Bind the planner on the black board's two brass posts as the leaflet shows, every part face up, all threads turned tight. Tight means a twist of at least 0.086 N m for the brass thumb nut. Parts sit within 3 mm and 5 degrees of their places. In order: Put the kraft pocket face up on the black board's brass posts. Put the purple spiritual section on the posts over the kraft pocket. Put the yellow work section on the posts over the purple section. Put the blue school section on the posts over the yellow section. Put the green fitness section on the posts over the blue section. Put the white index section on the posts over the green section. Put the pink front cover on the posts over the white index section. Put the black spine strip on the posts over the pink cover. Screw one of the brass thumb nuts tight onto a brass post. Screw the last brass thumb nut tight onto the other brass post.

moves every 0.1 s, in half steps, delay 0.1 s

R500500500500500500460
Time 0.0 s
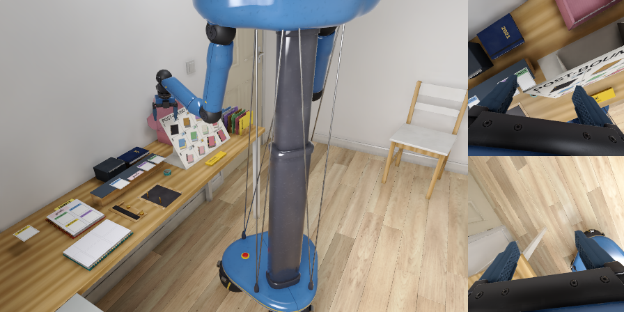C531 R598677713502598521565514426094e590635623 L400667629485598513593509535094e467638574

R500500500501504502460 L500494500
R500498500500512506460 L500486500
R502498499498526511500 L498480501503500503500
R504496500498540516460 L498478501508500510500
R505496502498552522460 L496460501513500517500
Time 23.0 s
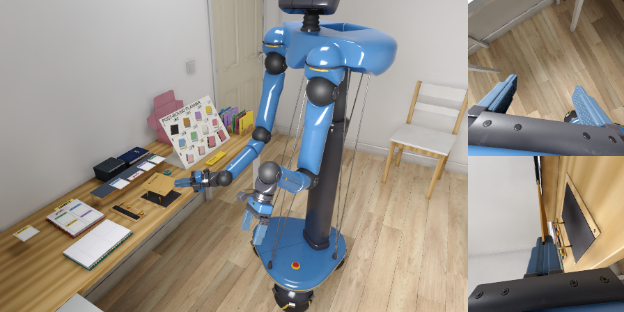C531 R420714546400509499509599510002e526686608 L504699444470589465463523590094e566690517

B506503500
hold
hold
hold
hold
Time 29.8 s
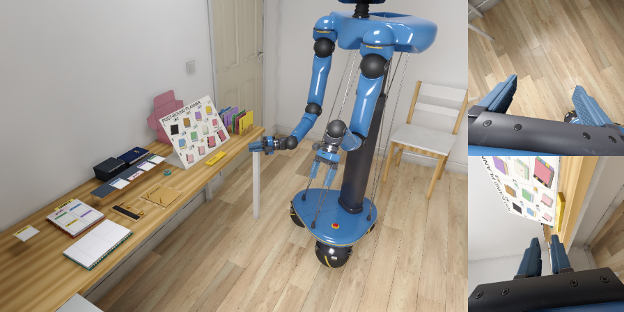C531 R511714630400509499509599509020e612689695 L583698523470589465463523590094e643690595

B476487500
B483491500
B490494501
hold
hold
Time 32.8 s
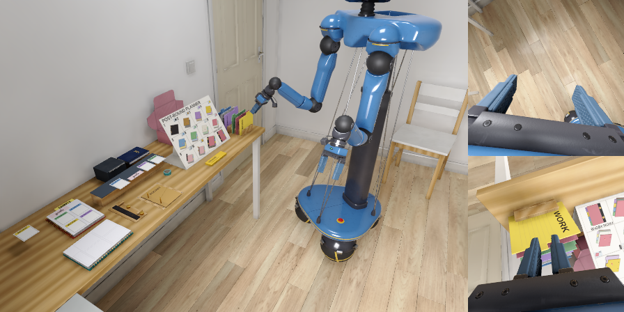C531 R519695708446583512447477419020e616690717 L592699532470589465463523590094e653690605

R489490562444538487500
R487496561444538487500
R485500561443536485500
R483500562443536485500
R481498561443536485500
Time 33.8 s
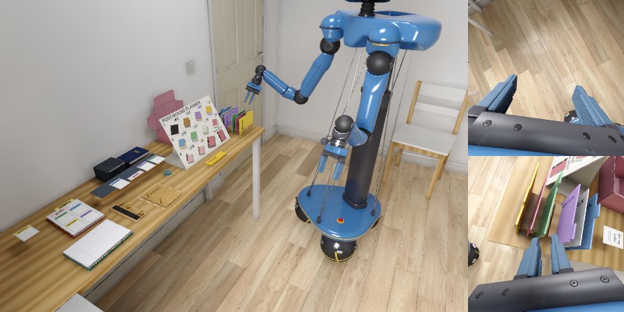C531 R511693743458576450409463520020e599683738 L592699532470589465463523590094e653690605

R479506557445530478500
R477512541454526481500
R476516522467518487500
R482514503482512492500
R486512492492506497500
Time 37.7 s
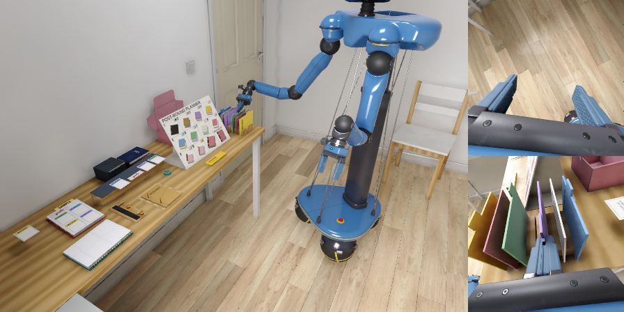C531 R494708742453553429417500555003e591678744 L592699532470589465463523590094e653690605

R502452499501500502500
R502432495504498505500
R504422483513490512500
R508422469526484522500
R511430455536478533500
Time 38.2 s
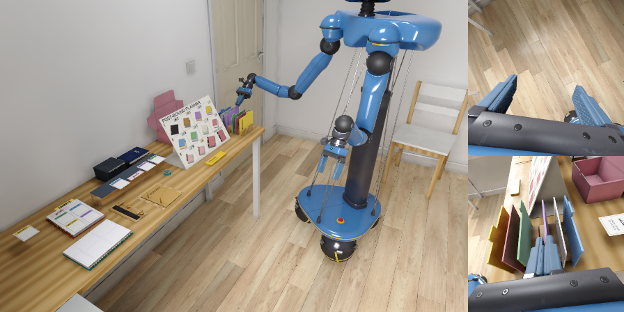C531 R495693740453555431415494553004e591678743 L592699532470589465463523590094e653690605

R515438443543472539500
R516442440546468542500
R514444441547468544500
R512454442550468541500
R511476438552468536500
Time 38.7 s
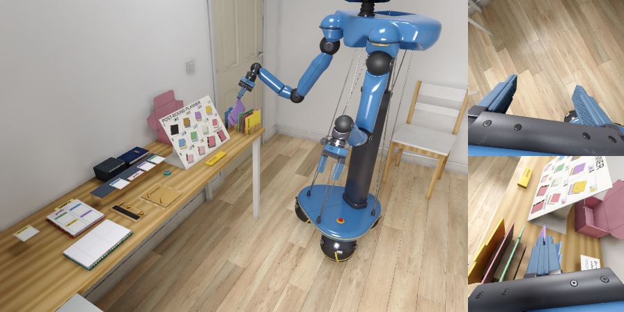C531 R498677726447563443417447518000e593681735 L592699532470589465463523590094e653690605

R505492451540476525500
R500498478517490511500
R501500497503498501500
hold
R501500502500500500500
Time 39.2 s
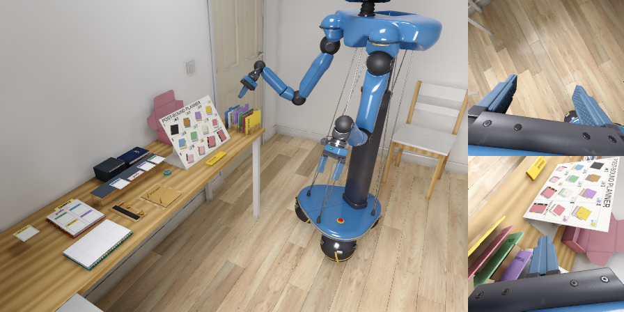C531 R499673716444567452428431487000e594682729 L592699532470589465463523590094e653690605

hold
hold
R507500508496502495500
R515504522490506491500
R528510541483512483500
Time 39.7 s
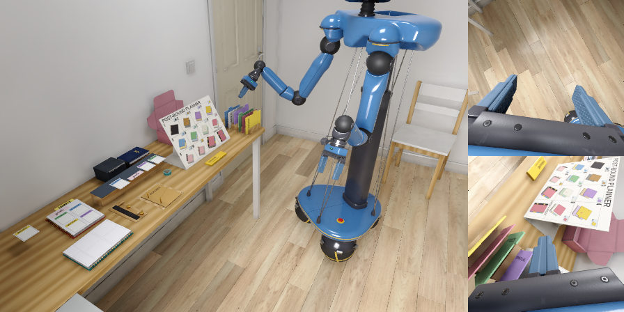C531 R500673717444568452427432488000e594682730 L592699532470589465463523590094e653690605

R542518559475518475500
R550526569468522472500
R554534574465524471500
R552544574464524473500
R552552574463524476500
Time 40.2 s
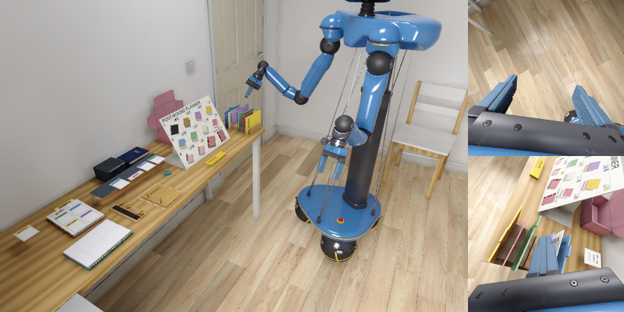C531 R511679733450566444415451518000e600684736 L592699532470589465463523590094e653690605

R551558572461524476500
R547560572462524478500
R545568568462524480500
R541574563464524484500
R532578550470522488500
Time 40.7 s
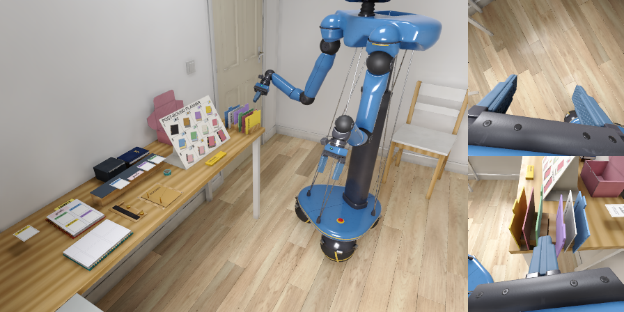C531 R525696753449554433415483550000e611687740 L592699532470589465463523590094e653690605

R518578531476516492500
R504572509485510495500
R490566491
R486552486
R489534487
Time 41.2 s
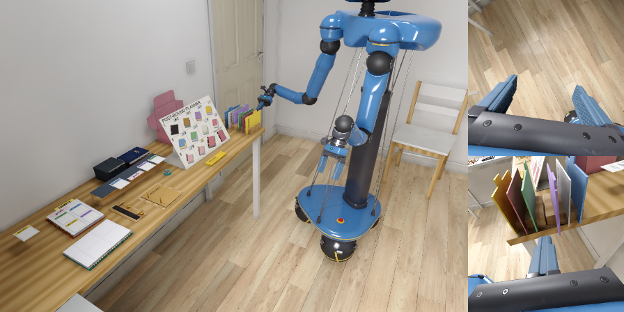C531 R529717759444543430422500563000e614687741 L592699532470589465463523590094e653690605

R495516493
hold
R500500500
hold
hold
R495502493
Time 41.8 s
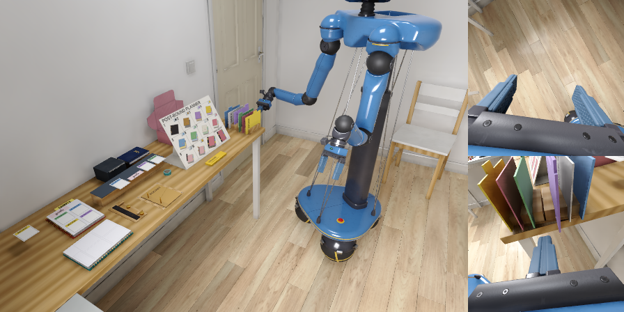C531 R527721758444544430422500563000e614687740 L592699532470589465463523590094e653690605

R488504485
R479510474
R468516461
R462518452
R462516452
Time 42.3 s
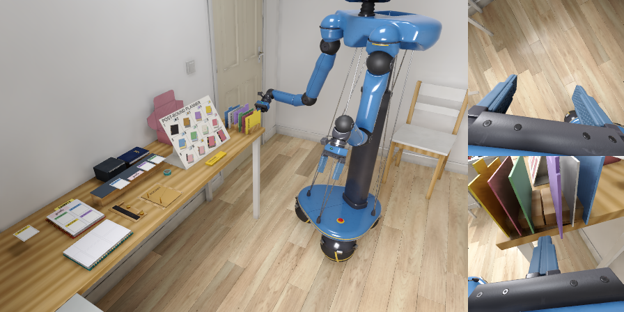C531 R522724752444544430422500563000e613687739 L592699532470589465463523590094e653690605

R465512458
R469506465
R477502473
R483500477
R483500479
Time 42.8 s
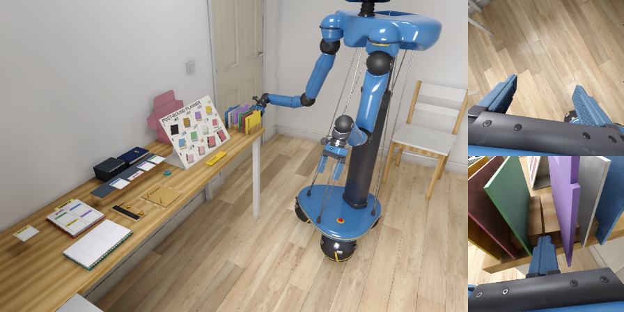C531 R513727741444544430422500563000e610687736 L592699532470589465463523590094e653690605

R483500479
R484498480
R487500482
R491500486
R495498493
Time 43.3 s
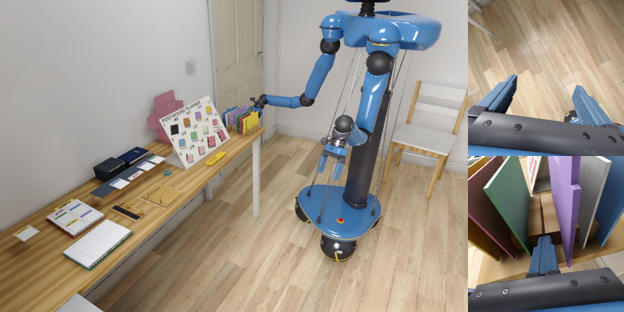C531 R509727736444544430422499563000e609687735 L592699532470589465463523590094e653690605

R501494504
R512490515
R525484531
R534478543
R535470547499500498500
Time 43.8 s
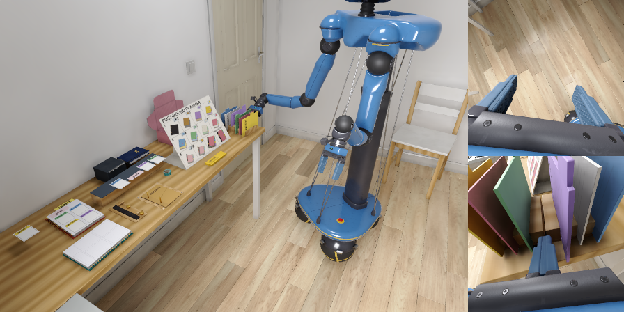C531 R511725738444544430422499563000e610687735 L592699532470589465463523590094e653690605

R533464547499500498520
R519450544503500497500
R506436538507500495500
R496430534509500495500
R490428530508500493500
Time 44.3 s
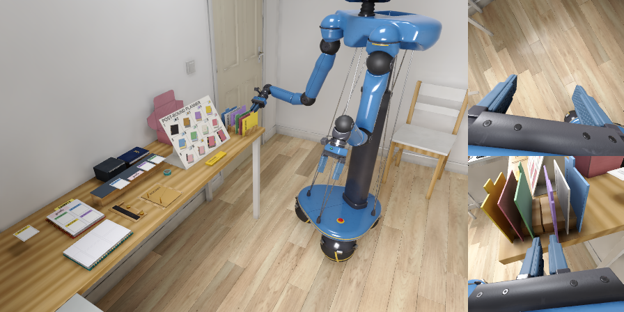C531 R518712751444547432422500563020e611687739 L592699532470589465463523590094e653690605

R489442521506498493500
R492462514
R496480506502500499500
hold
hold
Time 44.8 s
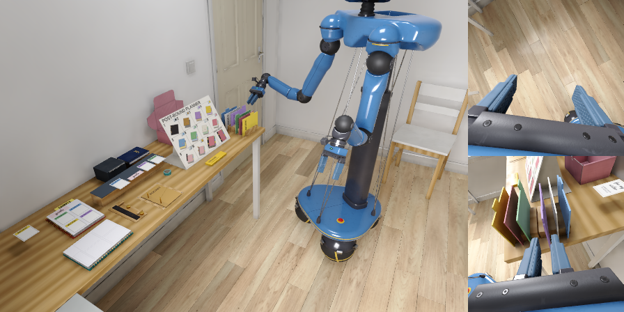C531 R516699756447553434422500563020e606684743 L592699532470589465463523590094e653690605

hold
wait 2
R503500501
hold
hold
R495506493
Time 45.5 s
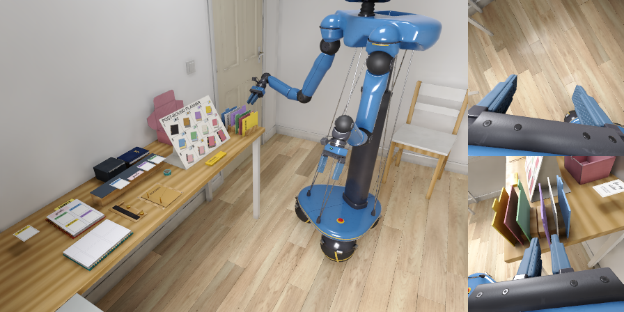C531 R516699756447553434422500563020e606685743 L592699532470589465463523590094e653690605

R488512485
R479520474
R474528467
R473530463
R474526467
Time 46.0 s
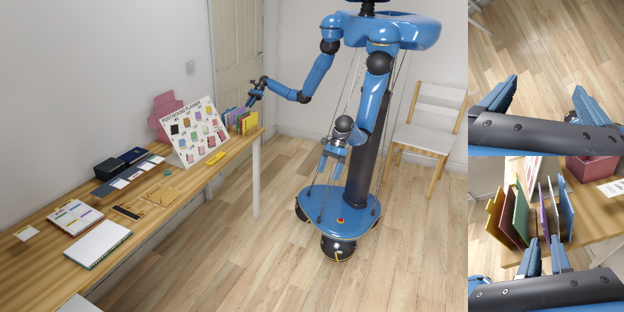C531 R512704751447553434422500563020e606685741 L592699532470589465463523590094e653690605

R483518477
R489510487
hold
R499500498
R500498500500500500480
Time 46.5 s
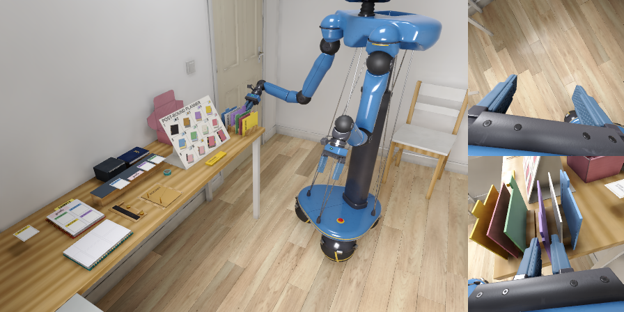C531 R507708745447553434422500563020e605685739 L592699532470589465463523590094e653690605

hold
R500500500
hold
hold
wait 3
R500494500
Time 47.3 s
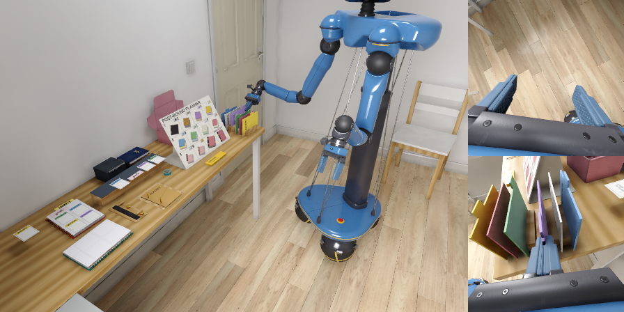C531 R507708745447553434422500563003e604685739 L592699532470589465463523590094e653690605

R500486500
R500476500
R500468500
R500456500
R502446499
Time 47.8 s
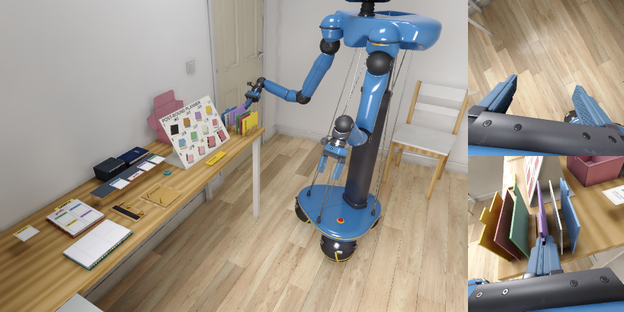C531 R507702745447553434422500563003e604685740 L592699532470589465463523590094e653690605

R502434499
R500426500
R498424501
R500428500
R500446500
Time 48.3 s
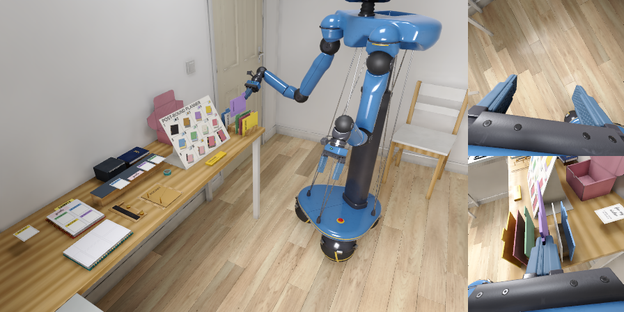C531 R507683745447553434422500563003e600683742 L592699532470589465463523590094e653690605

R500466500
R500482500
hold
hold
hold
R501486497501498502500
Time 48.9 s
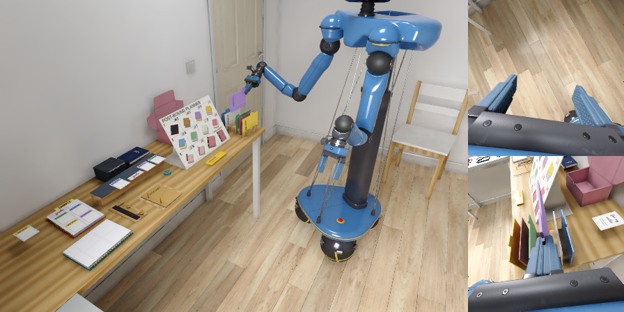C531 R507677745447553434422500563003e598681744 L592699532470589465463523590094e653690605

R499472492506496504500
R498468477518492508500
R496470461530486516500
R491482443543478524500
R489496433551472528500
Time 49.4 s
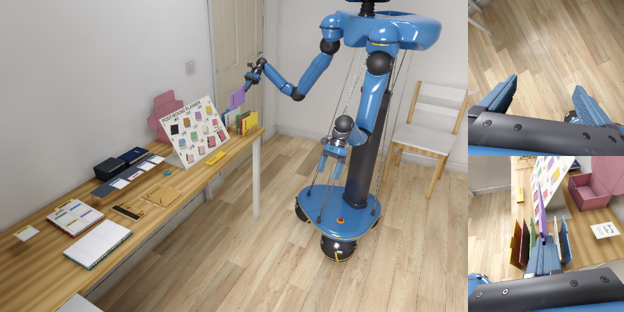C531 R507671740447558438419486557003e595681742 L592699532470589465463523590094e653690605

R490502429555470531500
R490502429556470530500
R493504430556470528500
R495508431557468525500
R500512432557468525500
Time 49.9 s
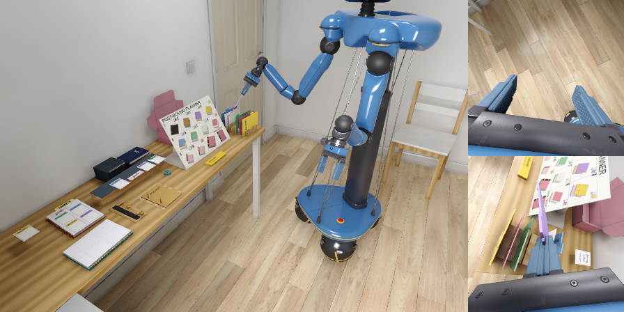C531 R504671721444571458418444513003e594683731 L592699532470589465463523590094e653690605

R502512433558468523500
R505512434557466521500
R505514434557466521500
R504518437559466520500
R504518438560468518500
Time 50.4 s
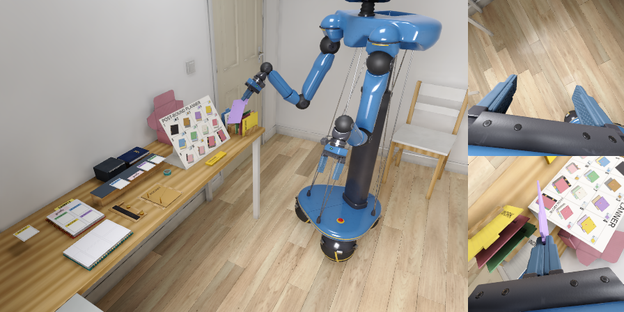C531 R504675702437576481437437454003e599685718 L592699532470589465463523590094e653690605

R508522441560468516500
R508528443561468513500
R508530443563468512500
R508528443561468513500
R506528444561470513500
